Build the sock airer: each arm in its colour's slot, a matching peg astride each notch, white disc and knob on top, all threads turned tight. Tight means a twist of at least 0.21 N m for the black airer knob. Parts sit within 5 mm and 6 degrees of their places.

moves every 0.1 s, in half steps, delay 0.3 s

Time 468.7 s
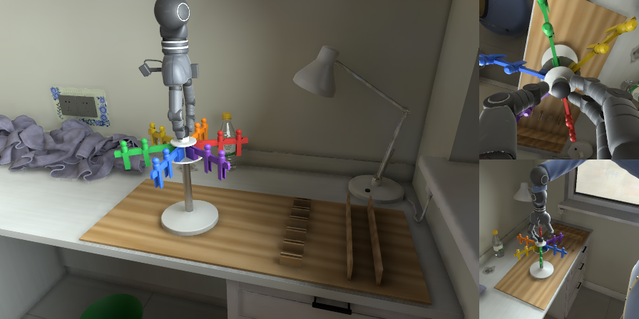C525 R462567451499600500494500600032t500472676i515527679m485527679e534447378

R498496500500402500500e495486503
R498496500500402500500
R498496500500400500500
R498498498500400500500e495488503
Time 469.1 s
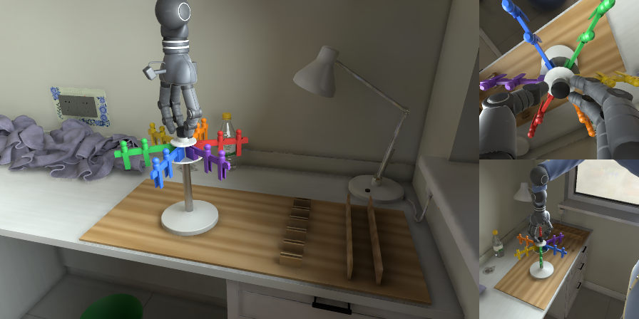C525 R462567451499600500429500571033t500471676i515527679m485527679e533444378

R498496500502402500500
R498494500502400500500e494484501
R496496499500400500500
R496496499500402500500e493484504
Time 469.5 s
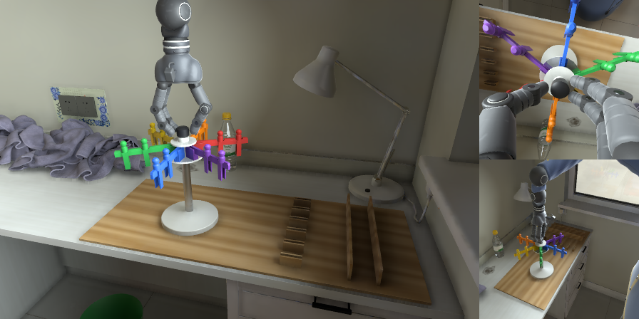C525 R462567451499600499400499497033t500471676i515527679m485527679e531439379

R496498501502400500500
R496496501502400500500
R495498497500400498500e495486503
R496498499500402500500
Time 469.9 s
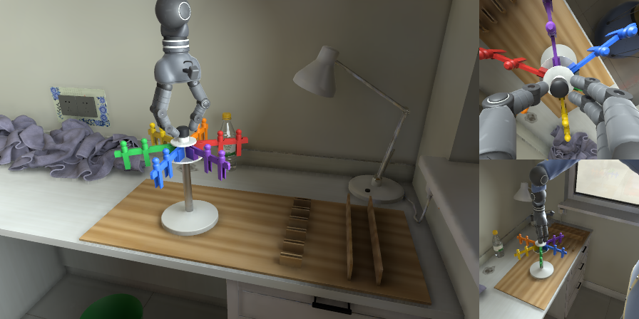C525 R462567452499600499422499438033t500471676i515527679m485527679e530436380

R496496499500402500500e491482504
R496496499500402500500
R495496497500400500500e491482504
R495498497500400500500
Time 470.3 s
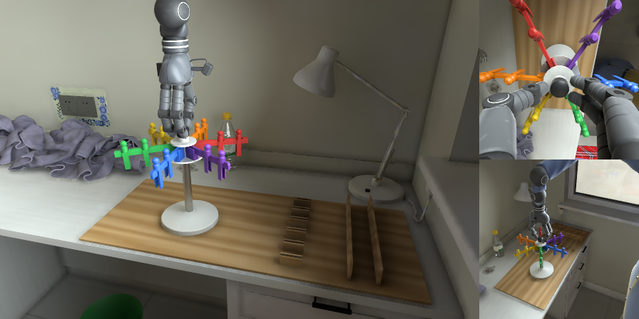C525 R462567452500600500484500401033t500471676i515527679m485527679e528433380

R495496497502402500500e492484502
R495498497502402500500
R496496499500402500500e492482502
R497496497500402500500
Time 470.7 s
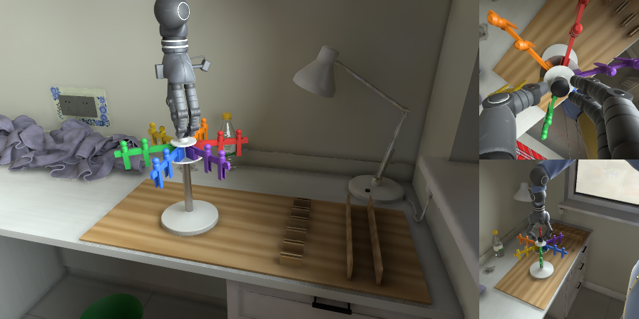C525 R462567452500600500554500416033t500471676i515527679m485527679e526428381

R497496497500400500500e490482502
R499498496500400500500
R498496498500406500500
R497498497500418500500e515524495
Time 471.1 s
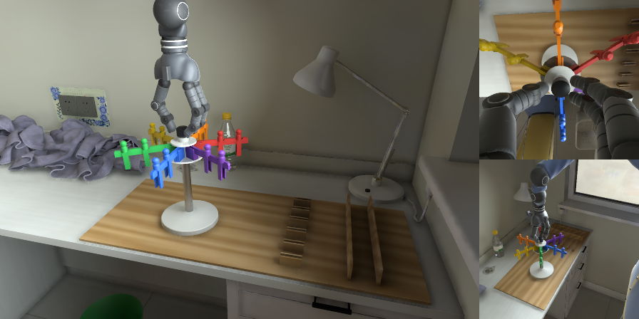C525 R461567452499600500596501472033t500471676i515527679m485527679e524424382

R497496497500436500500t500505500i500494499m500494499e530552489
R499498496500464500500
Rt500505500i500494500m500494500e510520498
Rt500505500i500501500m500495500
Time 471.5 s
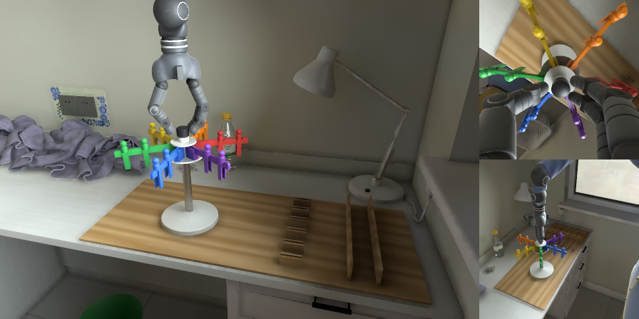C525 R461567451499600500590501545033t500471676i515527679m485527679e525426381

Rt500501500i500499500m500499500
R496498499t500504498i500495498m500497498
Rt500507497i500491497m500494497
Rt500506498i500493498m500494498
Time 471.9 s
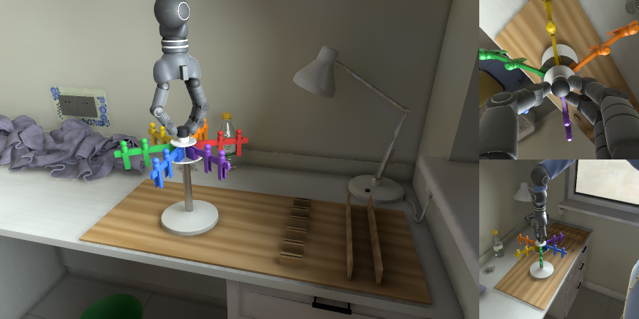C525 R462567451499600500584501553024t500476677i515524678m485522679e526428381

R496496499500506500500t500507498i500493498e506514499
R496496499500528500500e519542494
R496498499500554500500m500494498
R498498498500578500500t500507498i500493498m500493498
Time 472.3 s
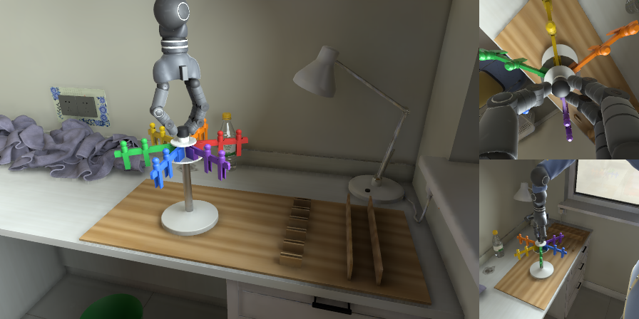C525 R462567451499600500585501553022t500477676i515522678m485521678e526428381

R496498501500592500500t500509496i500491497m500492497
R496498501500598500500t500510496m500492497
R498498498500598500500e507520496
R498498500500600500500
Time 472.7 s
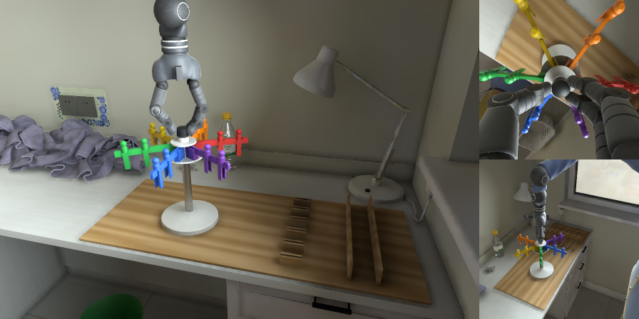C525 R461567451499600500598501520022t500477676i515522678m485521678e529434380

R498498498500600498500
R500498498500598498500e508520498
R500498498500594500500e505512497
R500498498500592500500e502500498
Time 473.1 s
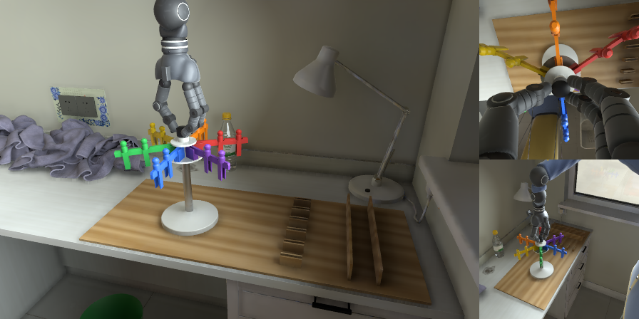C525 R461567452499600500587501451022t500477676i515522678m485521677e531438379

R500498498500594500500
R500498498500596500500e505512497
R499498496500600500500
R499498496500600498500
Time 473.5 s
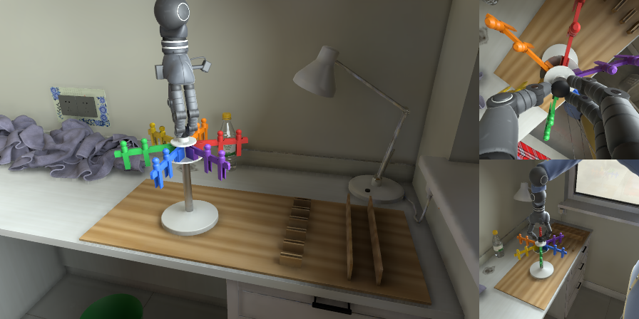C525 R462567452499600500534500406022t500477676i515521677m485521677e531440379

R499498496500600500500e504522499
R499498496500598500500
R499498496500600500500e505518497
R499498494500600500500
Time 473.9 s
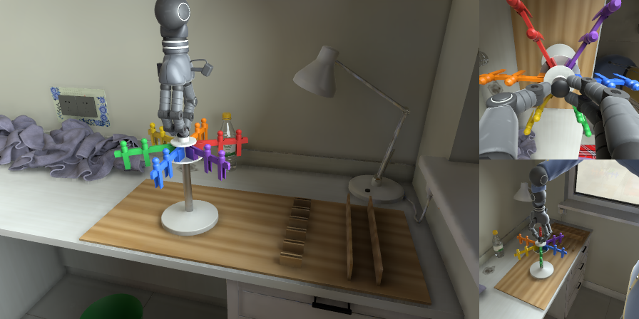C525 R462567452500600500463500407022t500477676i515521677m485520677e532443379

R497498495500600500500
R497498495498600500500e504518499
R497498495498600500500
R497498495500598500500e507516494
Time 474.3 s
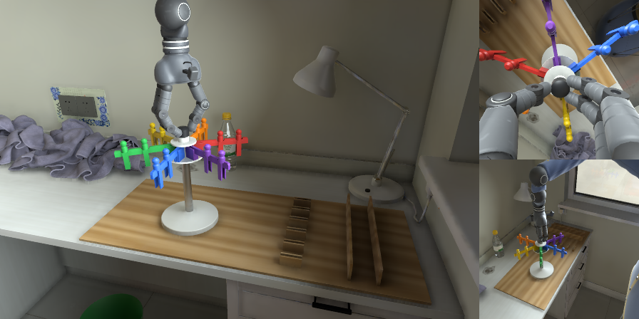C525 R462567452500600500411500455022t500477676i515521677m485520677e533446378

R497498495500598500500
R495498495500598500500e502516500
R495498495500598500500
R495498495500598500500
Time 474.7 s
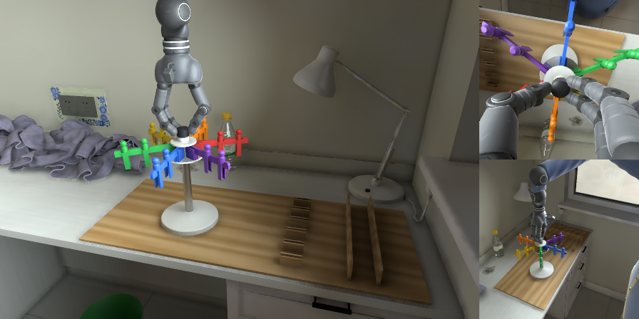C525 R463567451500600500406500535021t500477676i515521677m485521677e535450377

R495498495500600500500e503514497
R495498497500600500500
R493498497500592500500e500502500
R493498497500580500500e491472506
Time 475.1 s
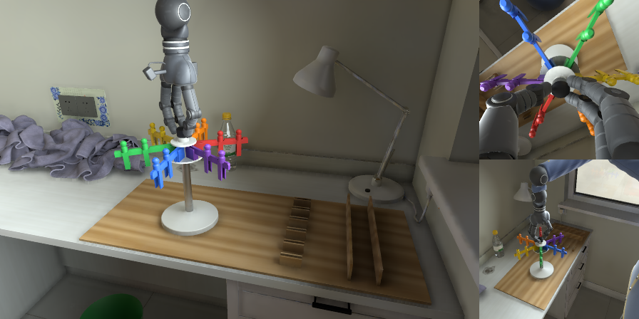C525 R462567451499600500445500583021t500477676i515521677m485521677e535452377

R495498497500560500500e494466501
R495498497500530500500
hold
hold
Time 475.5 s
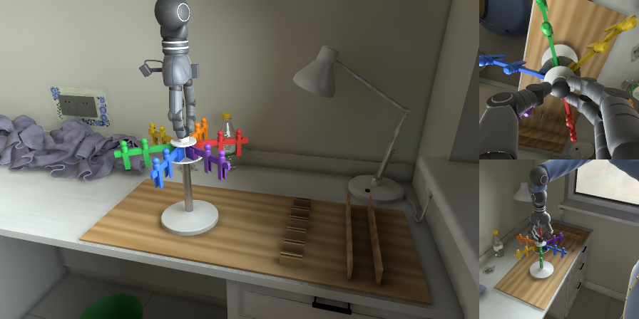C525 R462568451499600500509500600021t500477676i515521677m485521677e535450378

Rt500508497i500493498m500493498
Rt500503499i500497499m500497499
Rt500499500i500501500m500501500
Rt500498500i500502500m500502500
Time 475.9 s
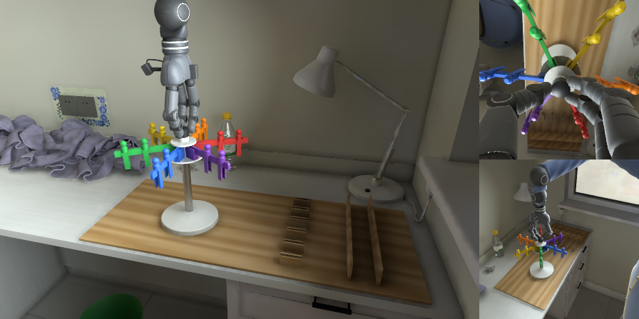C525 R462568451499600500523500597021t500477676i515522677m485521677e534448378

Rt500497500i500503500m500503500
Ri500502500m500502500
R496498499500498500500t500499500
R498498498500480500500
R498496498500454500500
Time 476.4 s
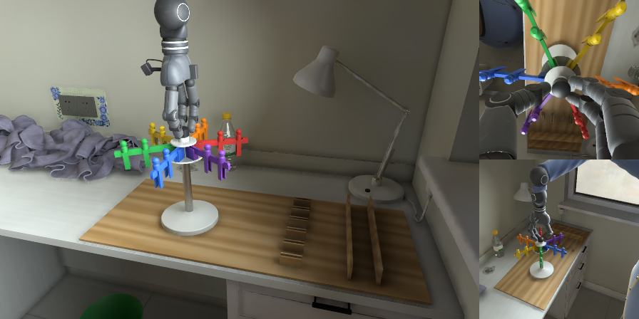C525 R462568451499600500522500597028t500474676i515525678m485525677e534448378

R500496500500428500500e498490500
R498496500500412500500
R498496500500402500500e495486503
R500496498500402500500t500499500i500501500m500501500
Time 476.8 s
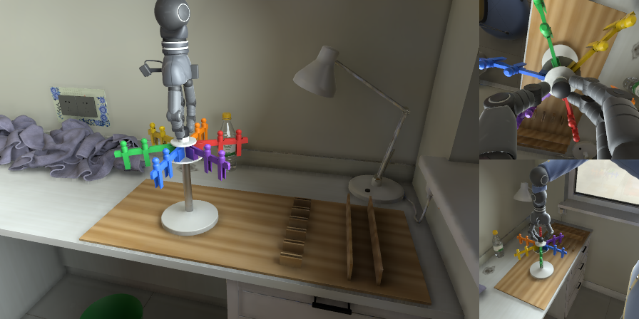C525 R462568451499600500500500600029t500474676i515525678m485525678e534448378

R500494500502400500500e498488498
R500496498500400500500t500498500m500501500
R498496500500402500500t500498501e495486503
R498496500500402500500m500501501
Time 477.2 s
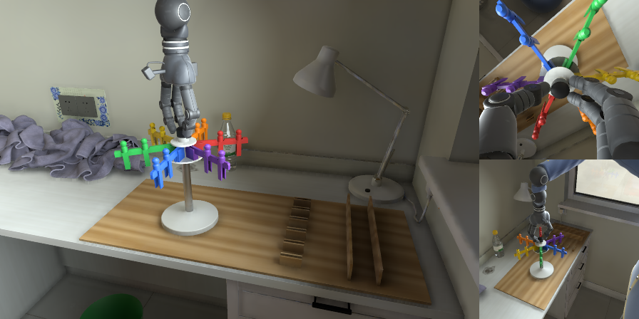C525 R462567451499600499435500576029t500474676i515526678m485525678e533445378

R498496500500402500500e496486501
R496498501500402500500i500501500m500501500
R496496501502400500500e493486504
R496498499502400500500
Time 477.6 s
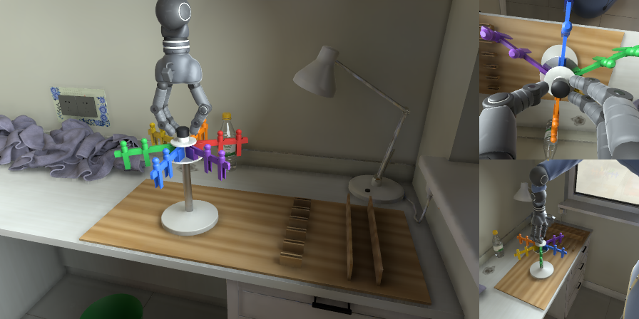C525 R463567451499600499401499513032t500471677i515526678m485527678e532441379

R496496499500402500500e496484501
R498498498500402500500
R496496501500400500500e493484504
R496498499500400500500
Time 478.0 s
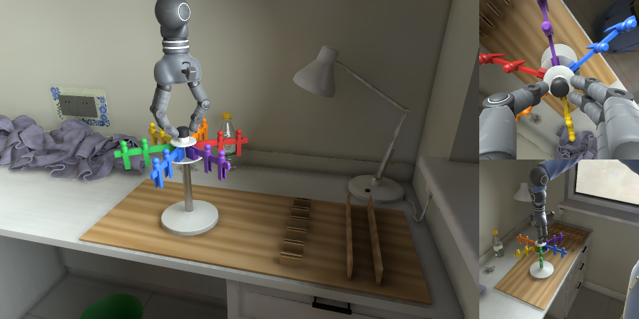C525 R462568452499600500418499443033t500471677i515527678m485527678e530438379

R496496499502400500500e491484504
R496496499502400500500
R496496499500402500500
R495498497500402500500e493486504
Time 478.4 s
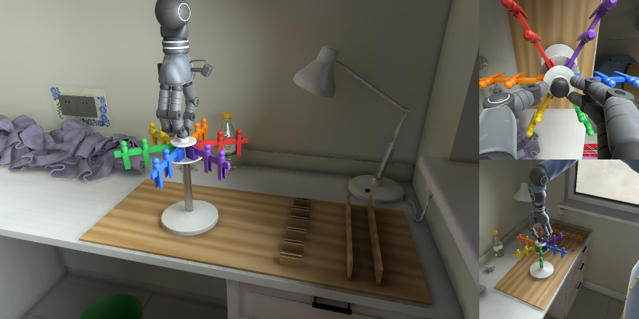C525 R462568452499600500477499403033t500471677i515527678m485527678e529434380

R495498497500402500500
R495496497500400500500e491484504
R497496497500400500500
R495496497502400500500e490482502
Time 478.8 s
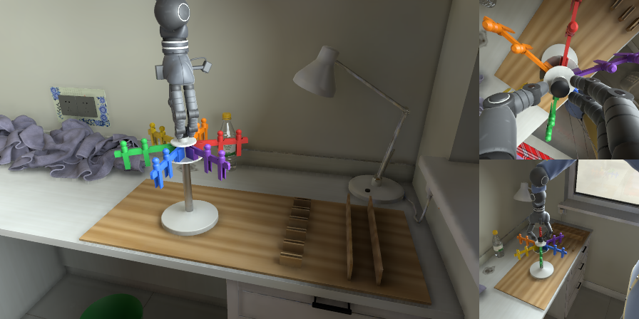C525 R462568452499600500547500412033t500471677i515527678m485527678e527430381

R497496497502402500500
R497496497500402500500e490482502
R499498496500400500500
R498496498500404500500
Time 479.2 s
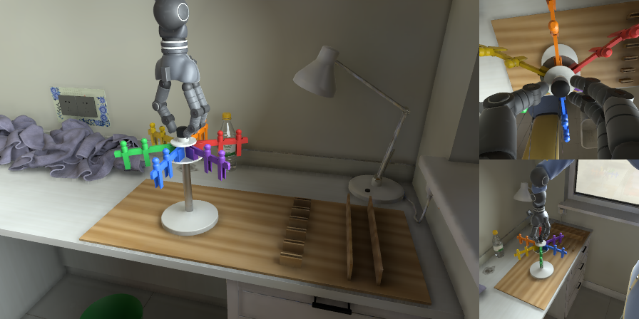C525 R461568451500600500594500466033t500471677i515527678m485527678e524425382

R497496497500418500500e514528497
R497496497500440500500t500505500i500496500m500496500e530554489
R499500496500468500500
Rt500505500i500496500m500496500
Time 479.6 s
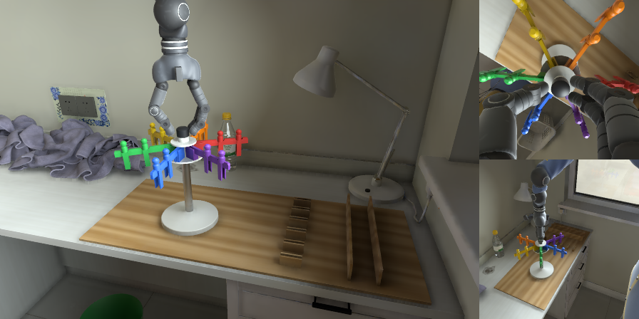C525 R461567451499600500594501535033t500471677i515527678m485527678e522421382

Rt500505500i500496500m500496500
Rt500500499i500501500m500496500
Rt500501499i500499500m500500501
Rt500506498i500496499m500497499
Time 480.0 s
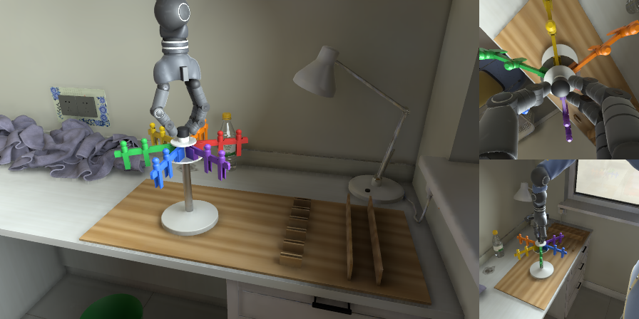C525 R462568451499600500584501554025t500476677i515524678m485523678e526427381

Rt500509498i500493498m500494498
R498498498500508500500i500493498m500493497e512524497
R498498500500530500500t500508498e523550493
R498498500500556500500t500508497
R498498500500580500500t500509497i500493498
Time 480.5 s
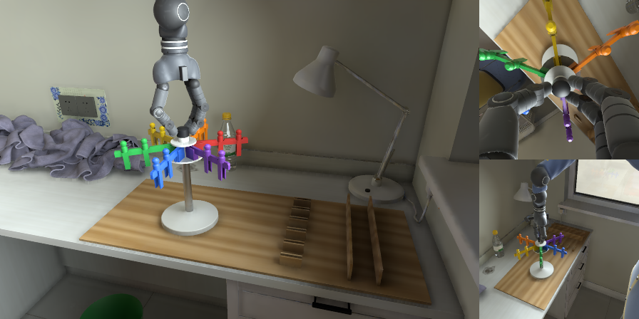C525 R461567451499600500585501553023t500478676i515523678m485522678e526427381

R496498501500594500500t500511496i500493498m500493498
R496498501500598498500t500512496i500492498m500492498
R498498500500598498500e508520498
R498498500500598500500
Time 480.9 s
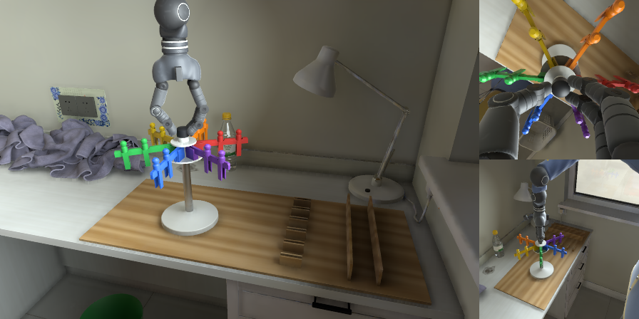C525 R461567451499600500599501510022t500478677i515522678m485521678e530436380

R500500498500600500500e507518496
R500500498500598500500
R500500498500594498500e502502500
R500500498500594498500
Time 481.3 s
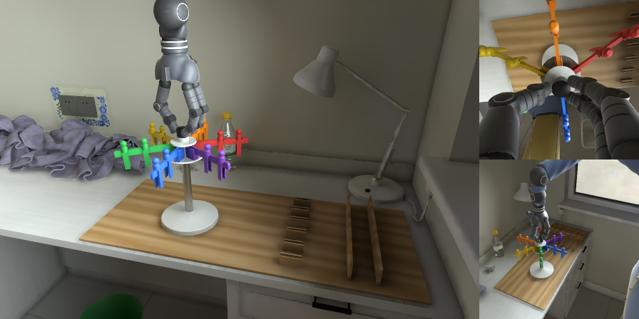C525 R461568452499600500581501441021t500478676i515522678m485521678e531440379

R499498496500596498500e502508500
R501500496500598500500
R499500496500598500500e507518496
R499500496500598500500
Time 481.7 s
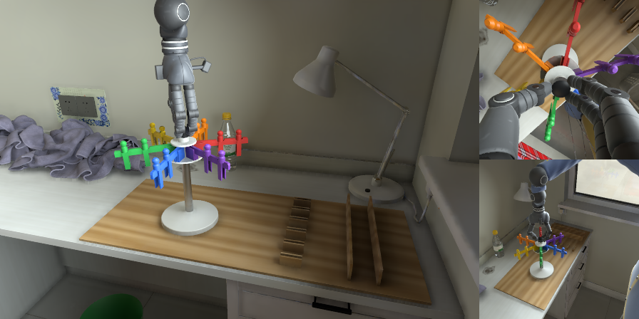C525 R462568452500600500524500403021t500478677i515522678m485521678e531441379

R499500494500600500500
R499500494500600500500e505518497
R499500494498600500500
R497500495498600500500
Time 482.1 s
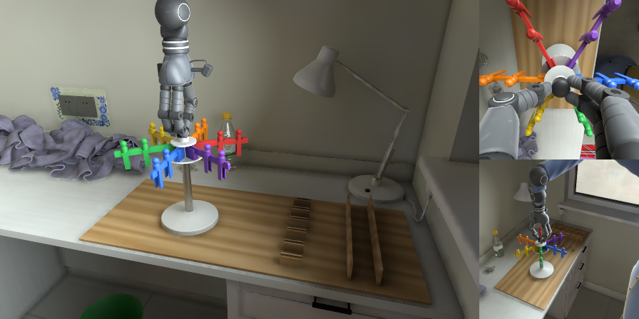C525 R462568452499600500462500408021t500478677i515522678m485521678e532444379

R497500495498598500500e505518497
R496500493500598500500
R494500493500600498500
R494500493498600500500e505516497
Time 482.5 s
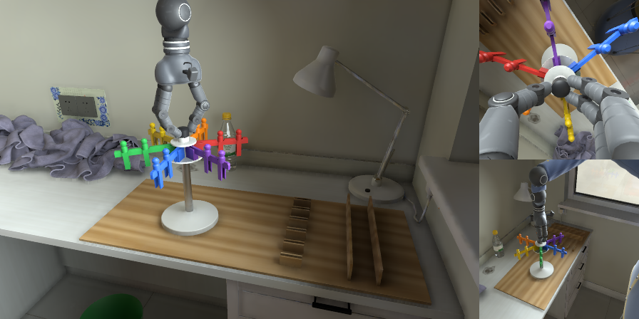C525 R463568452499600500406499465021t500478677i515522678m485521678e534448378

R495500495498598500500e505514497
R495500495500598500500
R493500495500598500500e505520497
R493500495500600500500
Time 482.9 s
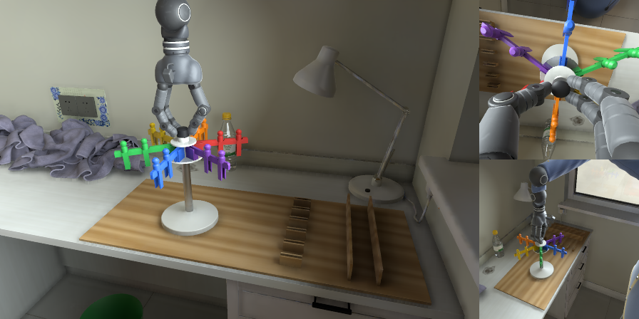C525 R463568451500600500404500528021t500478677i515522678m485521678e534450377

R493500495500600500500e502516500
R493500497500600500500
R493500497500592500500e502498498
R493500497500578500500e493468504
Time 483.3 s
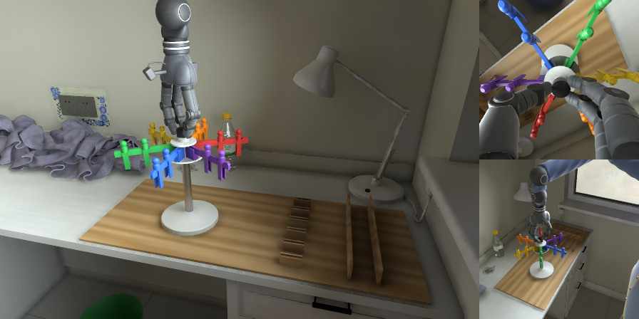C525 R463568451499600500447500585021t500478677i515522678m485521678e535453377

R494498499500556500500e493466504
R494500499500526500500
R496500499
hold
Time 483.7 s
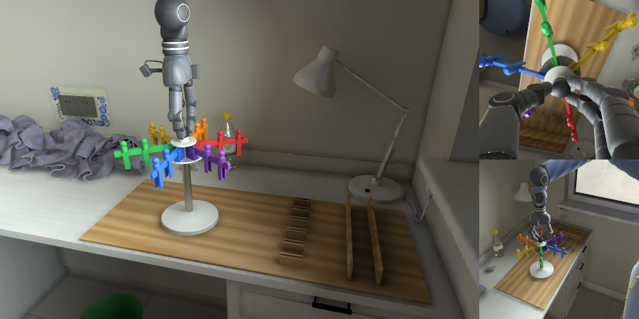C525 R462568451499600500511500599021t500478676i515522678m485521678e535451377

hold
R496498499500500500500t500506498i500495498m500495498
Rt500501500i500499500m500499500
Rt500499500i500501500m500501500
Rt500498500i500503500m500503500
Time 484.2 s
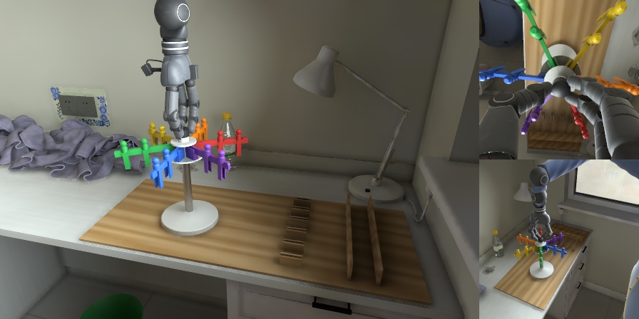C525 R462568451499600500522500597021t500478676i515522678m485521678e534449378

Rt500497500i500504500m500504500
Rt500497500i500504500m500504500
Rt500497500i500502500
hold
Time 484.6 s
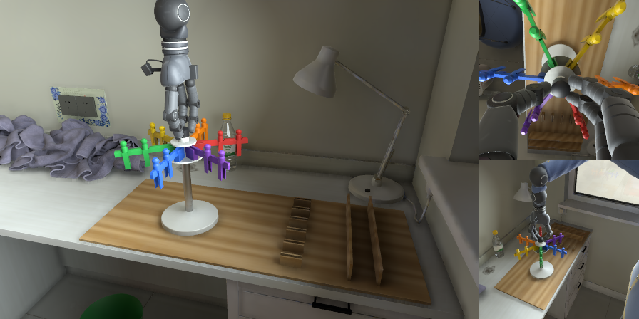C525 R462568451499600500523501597027t500475677i515525678m485524678e534449378

R498498498500488500500
R498498498500464500500t500499500
R498496498500438500500e500492498
R498496498500416500500
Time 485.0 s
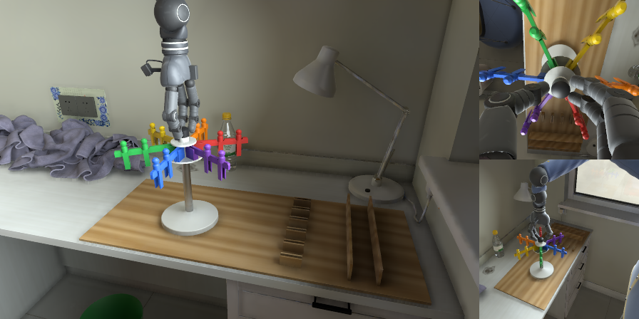C525 R462568451499600500522501598032t500472677i515527678m485527678e534449378

R500496498500406500500e500490498
R500496498500402500500
R500496500500400500500e496484501
R498496500500400500500
